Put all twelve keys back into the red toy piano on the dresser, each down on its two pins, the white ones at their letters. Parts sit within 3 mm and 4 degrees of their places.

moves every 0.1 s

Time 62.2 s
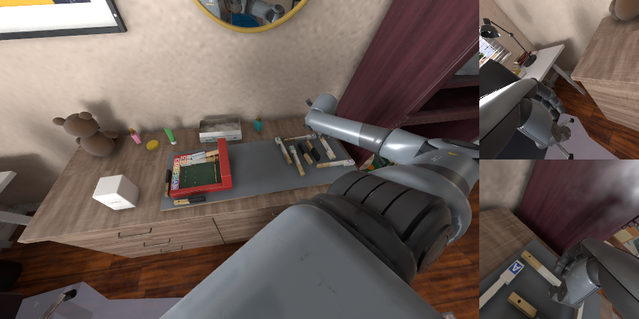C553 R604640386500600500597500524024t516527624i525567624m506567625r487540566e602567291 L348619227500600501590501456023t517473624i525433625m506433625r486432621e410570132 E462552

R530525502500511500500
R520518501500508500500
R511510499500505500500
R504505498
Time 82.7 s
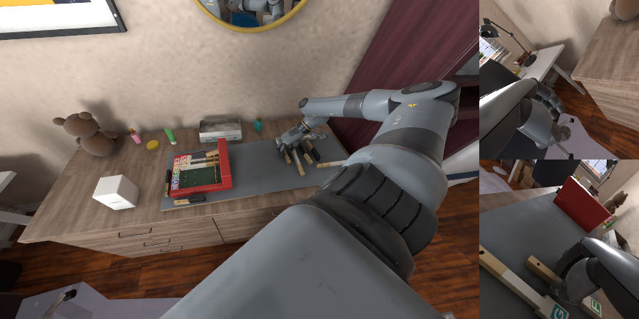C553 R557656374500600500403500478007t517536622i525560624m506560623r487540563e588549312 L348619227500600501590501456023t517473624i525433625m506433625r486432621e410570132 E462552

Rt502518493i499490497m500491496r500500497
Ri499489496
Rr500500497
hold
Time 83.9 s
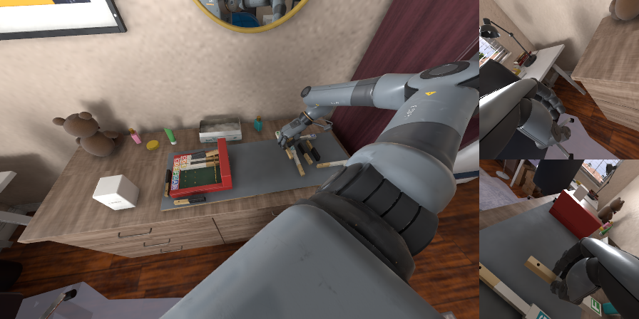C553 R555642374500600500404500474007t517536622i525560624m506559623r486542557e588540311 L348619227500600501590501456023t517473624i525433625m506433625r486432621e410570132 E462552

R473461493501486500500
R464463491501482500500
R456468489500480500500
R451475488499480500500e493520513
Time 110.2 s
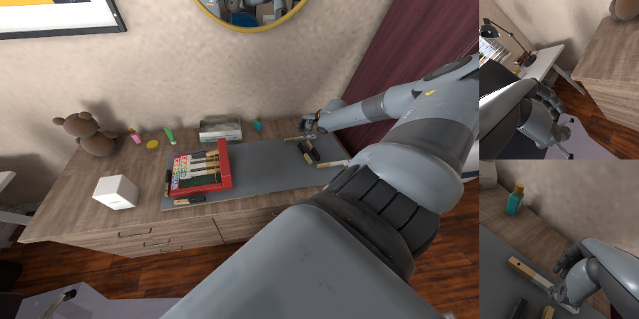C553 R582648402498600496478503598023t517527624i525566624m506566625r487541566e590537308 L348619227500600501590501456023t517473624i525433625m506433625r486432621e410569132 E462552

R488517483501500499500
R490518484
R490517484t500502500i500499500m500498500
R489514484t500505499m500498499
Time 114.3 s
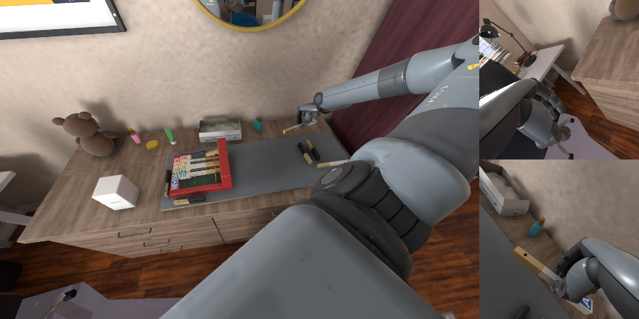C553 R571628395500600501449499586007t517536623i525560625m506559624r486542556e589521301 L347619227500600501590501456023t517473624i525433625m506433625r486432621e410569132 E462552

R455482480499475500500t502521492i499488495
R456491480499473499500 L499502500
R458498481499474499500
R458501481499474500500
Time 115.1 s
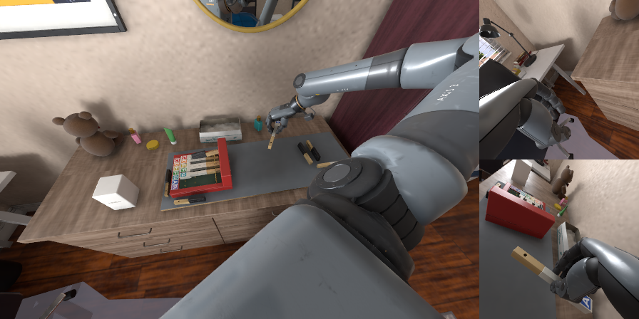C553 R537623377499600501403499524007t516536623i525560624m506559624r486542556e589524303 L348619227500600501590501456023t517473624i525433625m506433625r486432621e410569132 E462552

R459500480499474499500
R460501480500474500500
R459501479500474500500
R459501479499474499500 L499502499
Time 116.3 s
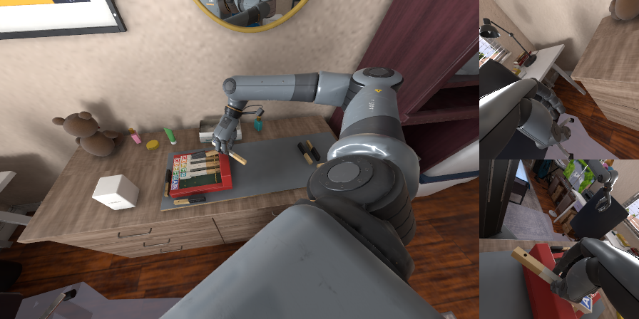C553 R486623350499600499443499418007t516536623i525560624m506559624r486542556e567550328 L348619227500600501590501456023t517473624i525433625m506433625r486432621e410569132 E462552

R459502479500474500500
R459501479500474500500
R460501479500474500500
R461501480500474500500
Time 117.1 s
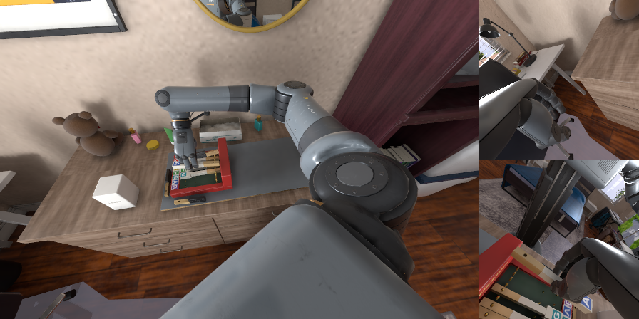C553 R456623334500600498513498401007t516536623i525560624m506559624r486542556e528561335 L348619227500600501590501456023t517473624i525433625m506433625r486432621e410569132 E462552

R494508498501496501500
R498517500
R499526500500500500500
R498533500
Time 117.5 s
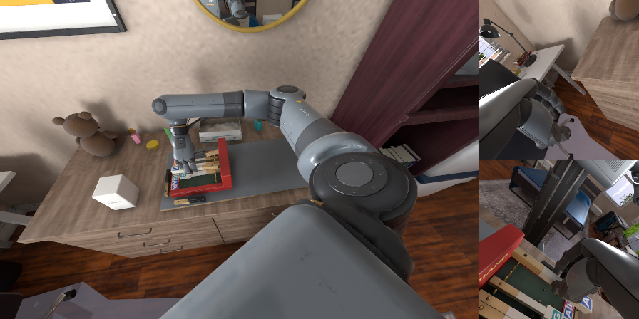C553 R455630333499600499517499401007t516536623i525560624m506559624r486542556e525564334 L348619227500600501590501456023t517473624i525433625m506433625r486432621e410569132 E462552

R498532500
R499525500
R499515499
R499508500
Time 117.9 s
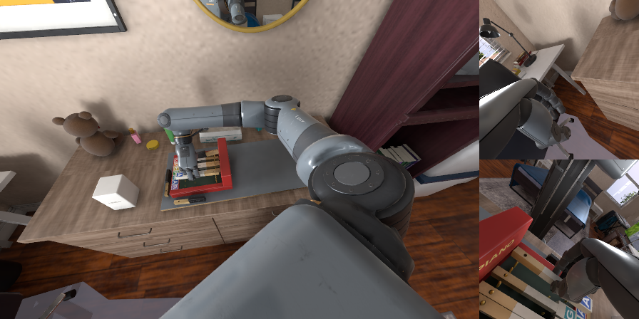C553 R455640333499600499517499401007t516536623i525560624m506559624r486542556e524569332 L348619227500600501590501456023t517473624i525433625m506433625r486432621e410569132 E462552

hold
R499501500 L498502501
hold
hold
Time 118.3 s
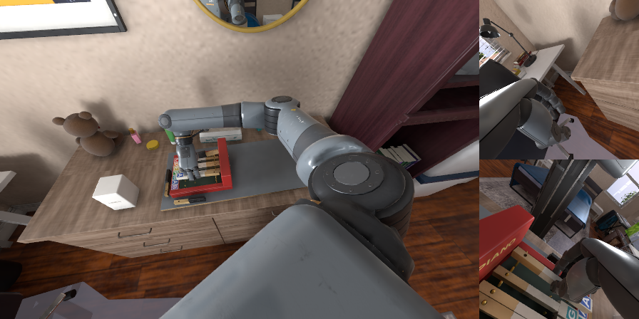C553 R455641333499600499517499401007t516536623i525560624m506559624r486542556e524569332 L348619227500600501590501456023t517473624i525433625m506433625r486432621e410569132 E462552

hold
hold
R500501500t504521492
hold
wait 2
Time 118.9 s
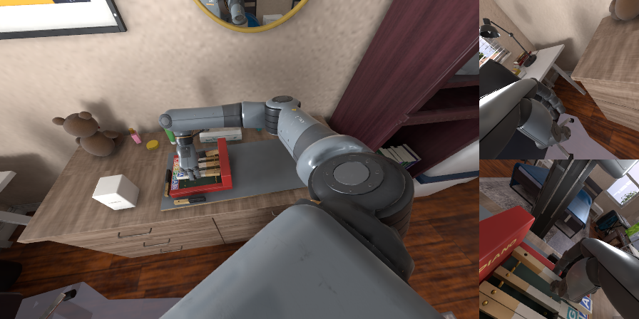C553 R456641334499600499517499401007t517536623i525560624m506559624r486542556e524569332 L348619227500600501590501456023t517473624i525433625m506433625r486432621e410569132 E462552

R499502500499499500500
R499504499497498500500
R498505499496497500500
R498505499498497499500
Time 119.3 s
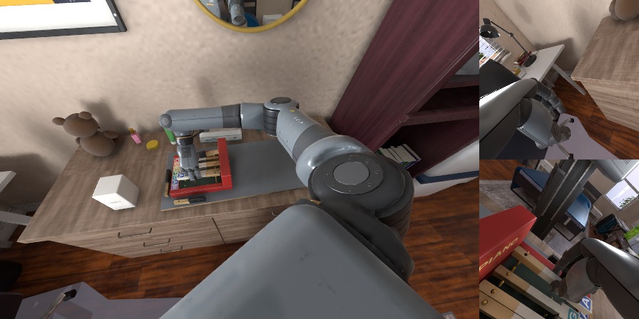C553 R456642333499600495520495402007t517536623i525560624m506559624r486542556e523570332 L348619227500600501590501456023t517473624i525433625m506433625r486432621e410569132 E462552

R499505499499497499500
R499505500
R499505500
R499505500
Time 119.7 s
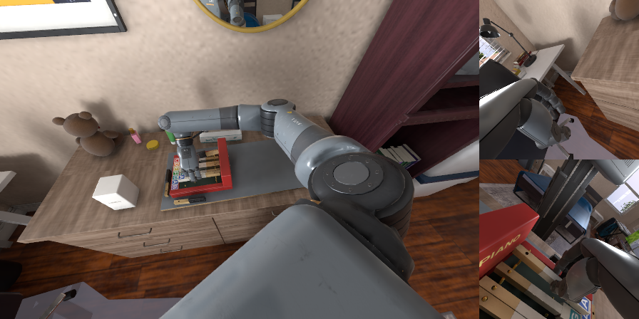C553 R456643333500600494522494403007t517536623i525560624m506559624r486542556e522571332 L348619227500600501590501456023t517473624i525433625m506433625r486432621e410569132 E462552

R498506500
R498507500501501498500
R498507500501501497500e507498502
R498506500
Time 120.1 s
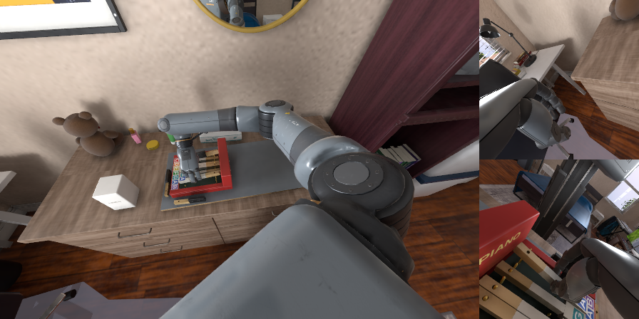C553 R455645333503600495521495402007t517536623i525560624m506559624r486542556e520571331 L348619227500600501590501456023t517473624i525433625m506433625r486432621e410569132 E462552

R499500499 L498501498500500500500
R500499500500500501500
R499501500 L499501500
hold
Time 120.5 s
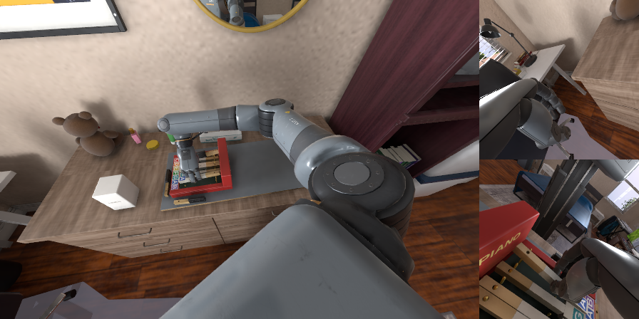C553 R455644333502600495521495402007t517536623i525560624m506559624r486542556e520570331 L348619227499600501590501456023t517473624i525433625m506433625r486432621e410569132 E462552

hold
hold
R498497500
R499493500
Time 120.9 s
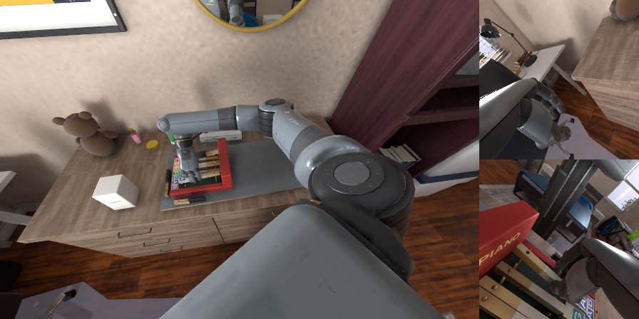C553 R455644333502600495521495402007t517536623i525560624m506559624r486542556e520570331 L348619227499600501590501456023t517473624i525433625m506433625r486432621e410569132 E462552

R499491500
R499492499499500500500
R498496499
Rt502521492i499488496
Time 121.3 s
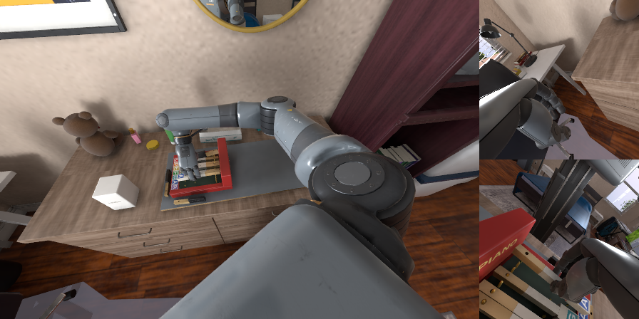C553 R456640333502600495521494403007t517536623i525560624m506559624r486542556e521569332 L348619227499600501590501456023t517473624i525433625m506433625r486432621e410569132 E462552

hold
hold
hold
hold
R499503499500499501500
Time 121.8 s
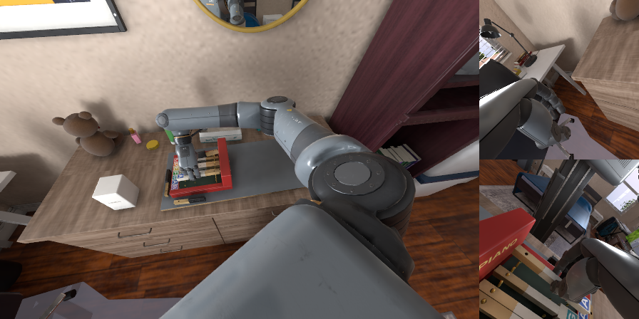C553 R455640333502600494522494403007t517536623i525560624m506559624r486542556e521569332 L348619227499600501590501456023t517473624i525433625m506433625r486432621e410569132 E462552

R500504499501498503500
R500505500501498504500
R500506500500499503500
R500506500500499502500
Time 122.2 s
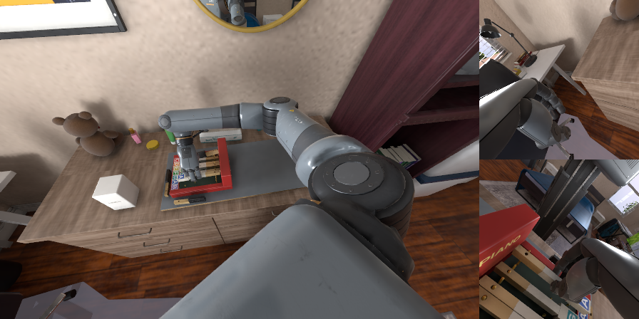C553 R456642333498600495524496403007t517536623i525560624m506559624r486542556e523570332 L348619227499600501590501456023t517473624i525433625m506433625r486432621e410569132 E462552

R499505500
R498505500500500500500
R498505500
R498506500500501499500
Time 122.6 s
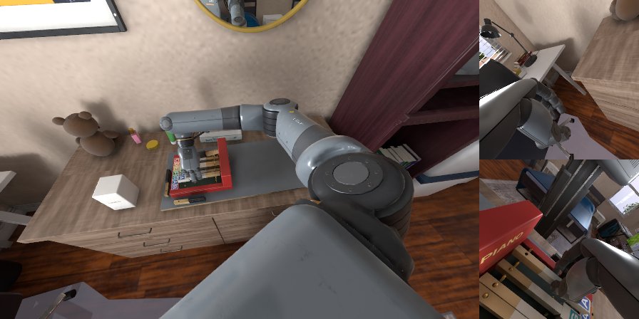C553 R456644333497600495525496403007t517536623i525560624m506559624r486542556e523570332 L348619227499600501590501456023t517473624i525433625m506433625r486432621e410569132 E462552

R498506500500501498500
R498506500501501497500
R498506500501501497500
hold
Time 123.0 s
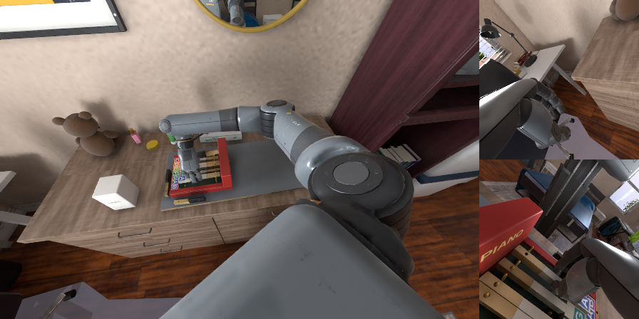C553 R456646333500600496523496403007t517536623i525560624m506559624r486542556e521571331 L348619227499600501590501456023t517473624i525433625m506433625r486432621e410569132 E462552

hold
hold
hold
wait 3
Rt501511497i500494498m500495498
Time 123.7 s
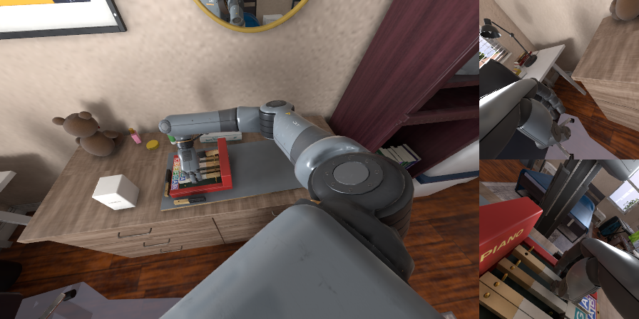C553 R456646333500600496523496403007t517536623i525560624m506559624r486542556e521571331 L348619227499600501590501456023t517473624i525433625m506433625r486432621e410569132 E462552

Rt501500500i500499500m500499500
Rt500499500i500501500m500501500
Rt500499500i500502500m500502500
Rt500499500i500502500m500502500
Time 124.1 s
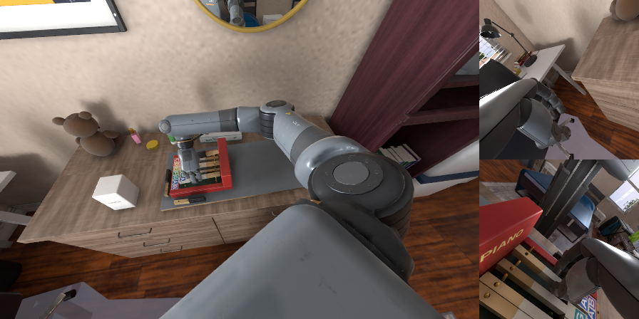C553 R456646333500600496523496403011t517533624i525561625m506561625r486542556e521571331 L348619227499600501590501456023t517473624i525433625m506433625r486432621e410569132 E462552

Rt500498500i500503500m500503500
hold
Rt500497500i500501500
Rt500497500i500499500
hold
Rt500497500
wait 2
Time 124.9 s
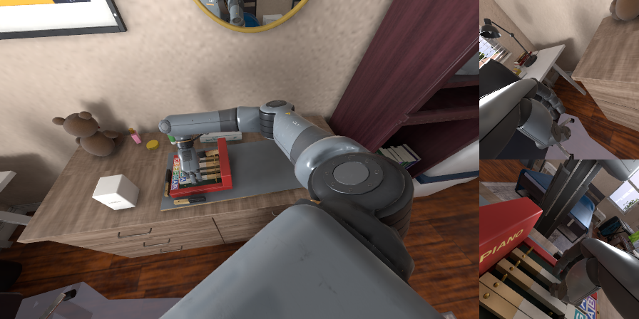C553 R456646333500600496523496403015t517532623i525563625m506564625r486542556e521571331 L348619227499600501590501456023t517473624i525433625m506433625r486432621e410569132 E462552

Rt499497500
R499499500
R499494500
R501486500500501500500
R504476500500503500500i500501500r500499504
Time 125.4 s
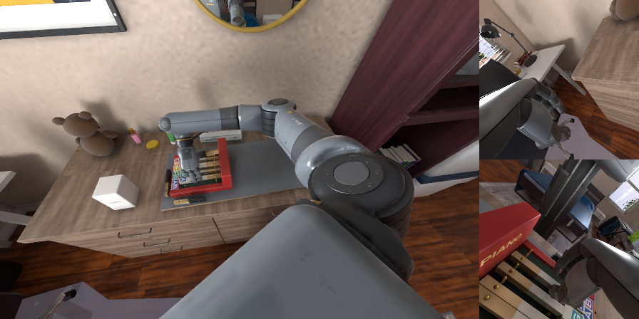C553 R456644333500600496522496403017t516530623i525563625m506564625r486542556e523570332 L348619227499600501590501456023t517473624i525433625m506433625r486432621e410569132 E462552

R511468501500509500500t501498501i500504500m500503500r500498506
R520464502500515500500r500498508
R529468503499520500500
R536474504499523500500r500500504e568476496
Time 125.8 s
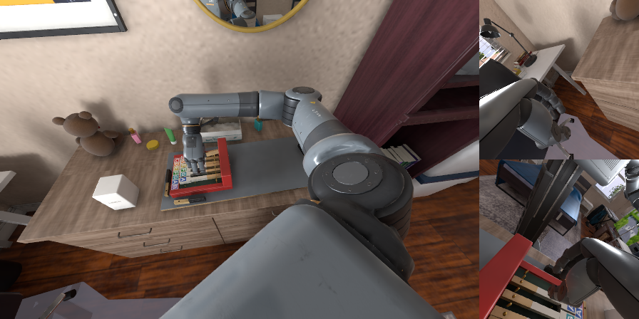C553 R463629335499600497506497400022t517528624i525566625m506566625r487540563e539563334 L348619227499600501590501456023t517473624i525433625m506433625r486432621e411569132 E462552

R541482505500524499500e570474489
R542491505500524499500e566474483
R542498505499524500500r500500501
R541501505499524500500
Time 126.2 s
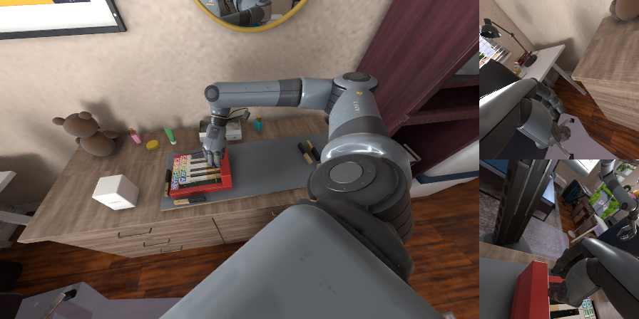C553 R483622338498600497465497406023t517527624i525567625m506566625r487540566e564552329 L348619227499600501590501456023t517473624i525433625m506433625r486432621e410569132 E462552

R542501506500524499500
R542501506500524499500
R542501506500524499500
R542502506500524499500
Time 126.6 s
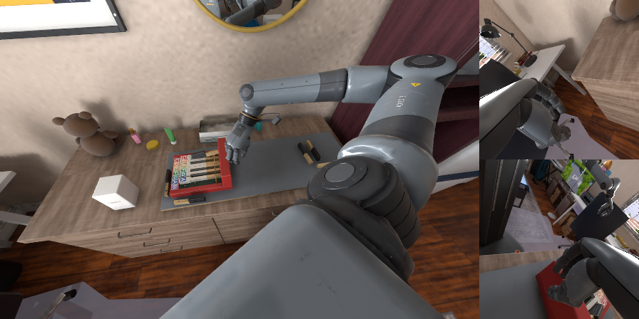C553 R502622341497600498434497425023t517527624i525567625m506566625r487540567e581538317 L347619227499600501590501456023t517473624i525433625m506433625r486432621e410569132 E462552

R541501506500524499500
R541501506500524499500
R542501506500524499500
R542501506500524499500
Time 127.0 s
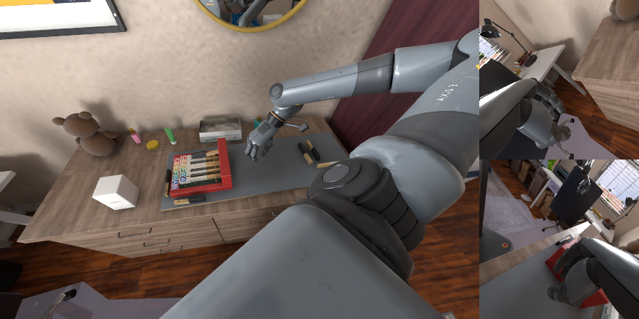C553 R521622344497600499411497455023t517527624i525567625m506566625r487540567e588523303 L348619227499600501590501456023t517473624i525433625m506433625r486432621e410569132 E462552

R541501506500524500500
R541500506500524500500
R542500507500524499500e507496483
R542500507500525499500e511504483
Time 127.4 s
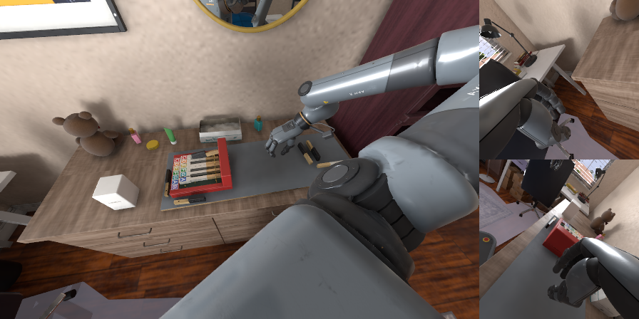C553 R541622347497600500401498489023t517527624i525567625m506566625r487540567e590513291 L348619227499600501590501456023t517473624i525433625m506433625r486432621e410569132 E462552

R541500505499525500500e513508484
R541500504499524500500e513510486
R540501505500524499500e512513488
R541501506500524499500e512516488
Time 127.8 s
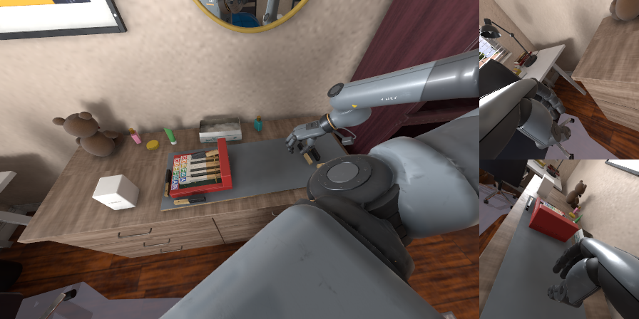C553 R559623350498600501404498527023t517527624i525567625m506566625r487540567e594513279 L347619227499600501590501456023t517473624i525433625m506433625r486432621e410569132 E462552

R540500505499524500500e513518489
R540499504499524500500e513519490
R541502504500524500500e511520494
R540506504500525500500e508518502
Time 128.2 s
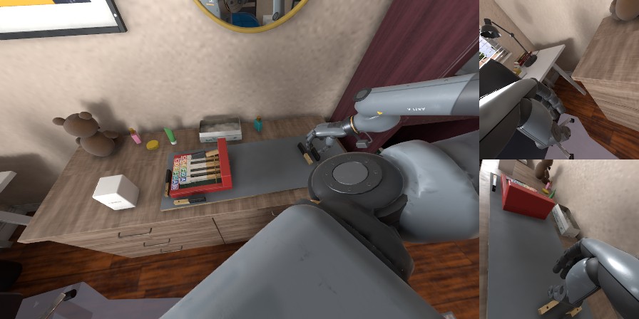C553 R578623353498600501419498559023t517527624i525567625m506566625r487540567e598516269 L347619227499600501590501456023t517473624i525433625m506433625r486432621e410569132 E462552

R540512505499525500500e508518511
R540520505499524500500e510524516
R540527505500524500500e511529521
R540532505500525499500e511533523
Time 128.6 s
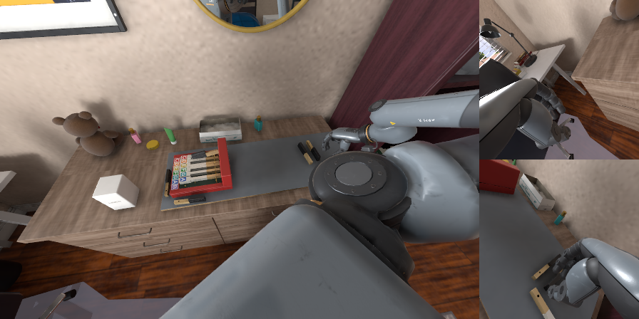C553 R597631356498600500446498584023t517527624i525567625m506566625r487540567e600519269 L348619227499600501590501456023t517473624i525433625m506433625r486432621e410569132 E462552

R537532504500524499500e510534524
R530529503500522500500e508534524
R522523501500518500500e506531521
R515516499499513499500e504526517
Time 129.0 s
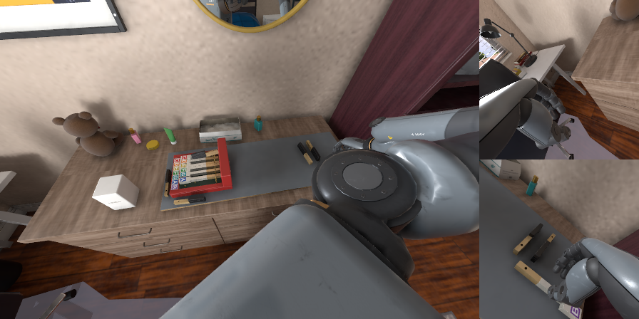C553 R612645358498600501476499597023t517527624i525567625m506566625r487540567e602527274 L347619227499600501590501456023t517473624i525433625m506433625r486432621e410569132 E462552

R508507497499508498500e504523513
R501501497e503519510
Re503518508
hold
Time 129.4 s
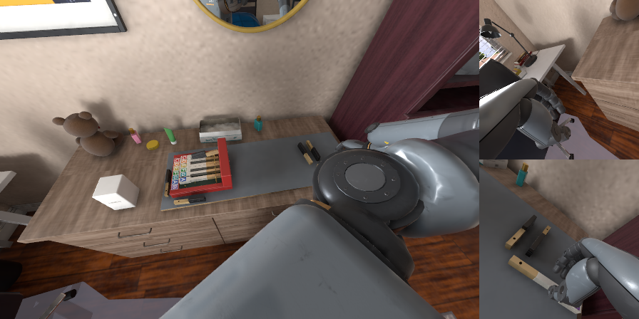C553 R614647358499600500483500598023t517527624i525567625m506566625r487540567e602528276 L348619227499600501590501456023t517473624i525433625m506433625r486432621e410569132 E462552

hold
hold
hold
R501496493
hold
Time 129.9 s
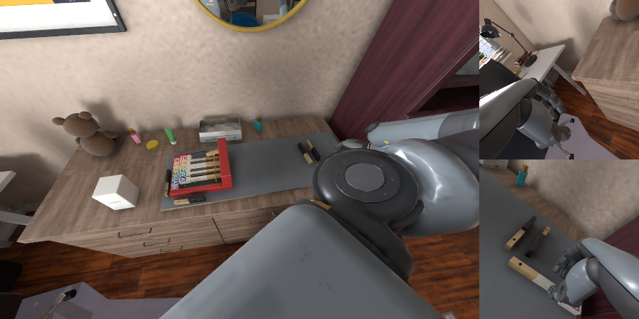C553 R614647359499600501482499598023t517527624i525567625m506566625r487540567e602528276 L348619227499600501590501456023t517473624i525433625m506433625r486432621e410569132 E462552

hold
hold
hold
R501500495
R500502495499500500500
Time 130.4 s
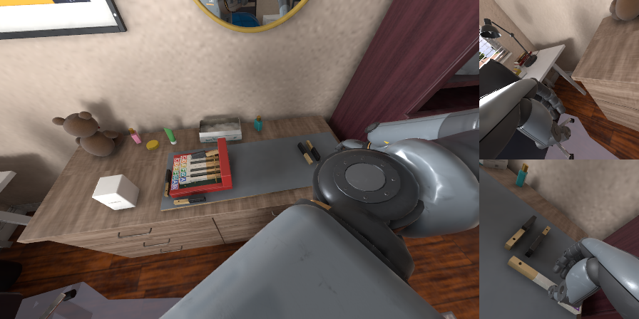C553 R614647359499600500482499598023t517527624i525567625m506566625r487540567e602528276 L348619227499600501590501456023t517473624i525433625m506433625r486432621e410569132 E462552

R499505495e503523514
R500506495499500499500e501520517
R500503496e501518514
R499499496
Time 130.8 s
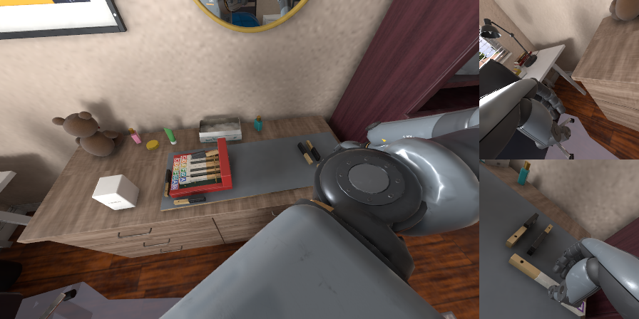C553 R614650359499600500481499598023t517527624i525567625m506566625r487540567e602530279 L348619227499600501590501456023t517473624i525433625m506433625r486432621e410569132 E462552

hold
hold
hold
R501497492
R501496492
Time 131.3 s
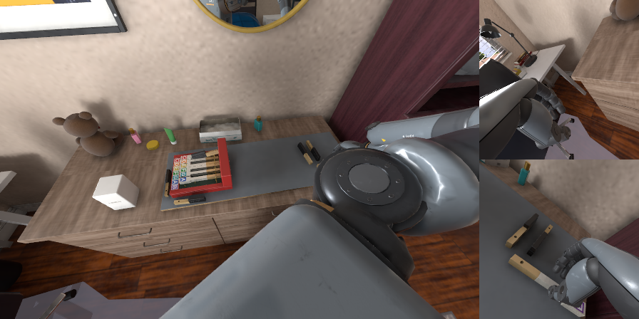C553 R614650359499600500481499598023t517527624i525567625m506566625r487540567e602530279 L348619227499600501590501456023t517473624i525433625m506433625r486432621e410569132 E462552

R501495493
R500494493e503516502
R500492493
R500490494
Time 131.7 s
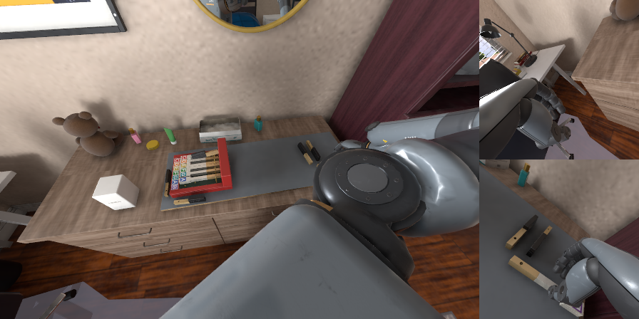C553 R614648359499600500481499598023t517527624i525567625m506566625r487540567e602529277 L348619227499600501590501456023t517473624i525433625m506433625r486432621e410569132 E462552

R500488494
R499486495
R499485496500501499500
R499487496
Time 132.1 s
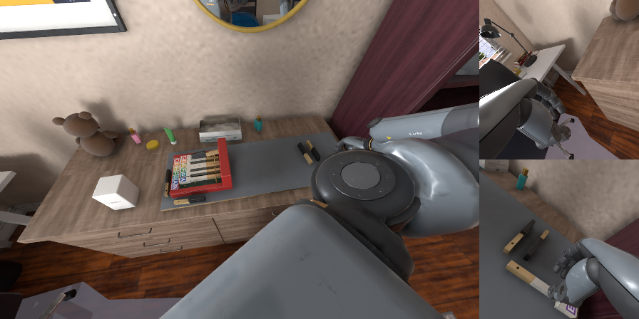C553 R614643359499600500481499598023t517527624i525567625m506566625r487540567e601525276 L348619227499600501590501456023t517473624i525433625m506433625r486432621e410569132 E462552

R499489496
hold
hold
hold
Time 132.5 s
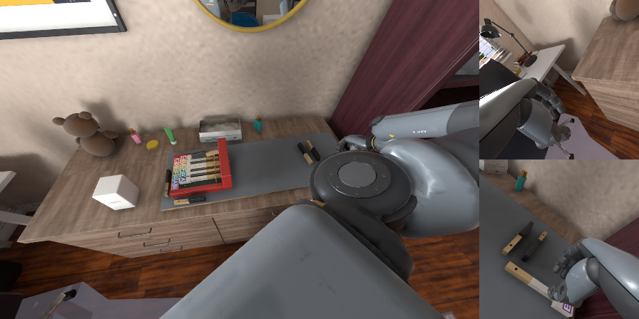C553 R614641359500600500481500598023t517527624i525567625m506566625r487540567e601523275 L348619227499600501590501456023t517473624i525433625m506433625r486432621e410569132 E462552

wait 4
R496497498
hold
hold
hold
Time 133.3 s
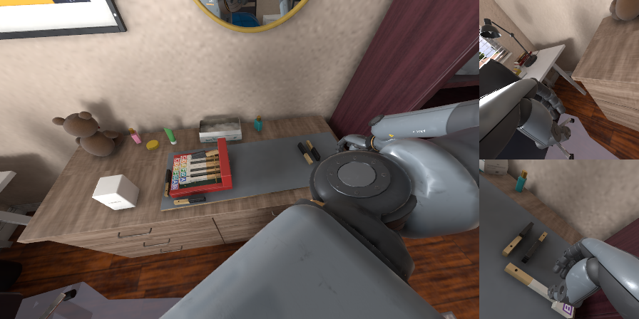C553 R614641359499600500481500598023t517527624i525567625m506566625r487540567e600523276 L348619227499600501590501456023t517473624i525433625m506433625r486432621e410569132 E462552

R497493498
R496486498
R497476498
R497468498
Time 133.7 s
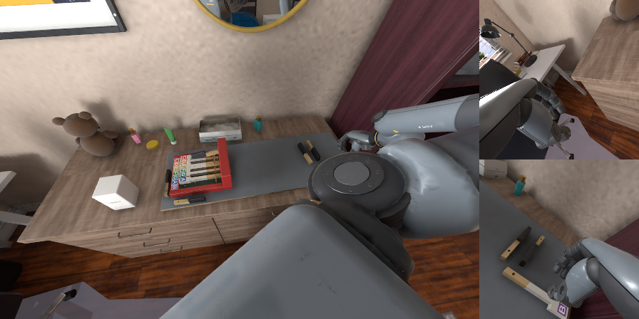C553 R614634359500600500481500598023t517527624i525567625m506566625r487540567e599519274 L347619227499600501590501456023t517473624i525433625m506433625r486432621e410569132 E462552

R498464498
R498463498
R498464498
R502465499499498497500e498498508
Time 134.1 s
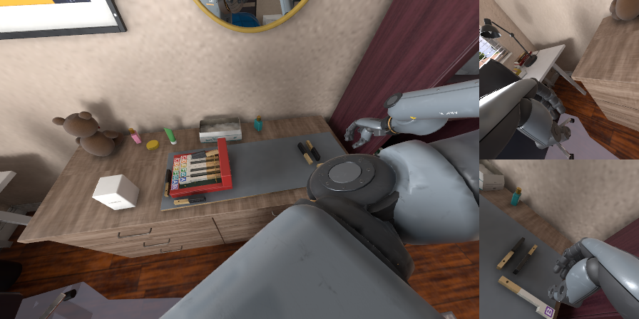C553 R614618359500600500481500598023t517527624i525567625m506566625r487540567e595511267 L348619227499600501590501456023t517473624i525433625m506433625r486432621e410569132 E462552

R509467500497495493500e492492523
R514468500496493491500e491493529
R514474499496492492500e497501526
R499491493497501504500e510514516
